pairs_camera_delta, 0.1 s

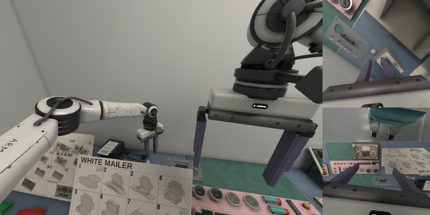R 149 129 239, 0 92 38, -95 -12 28, 128. L -52 249 604, 0 92 38, -78 24 -57, 36. Base. Camera 1389, 0 -93 -38

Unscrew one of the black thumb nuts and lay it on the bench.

R: position x=+0 y=+0 z=+0 rotation rx=+0.0 ry=+0.0 rz=-0.1 | L: position x=-39 y=-30 z=-4 rotation rx=+0.0 ry=+15.7 rz=+6.4 | base forward=+0 left=+0 turn_left=+0.0
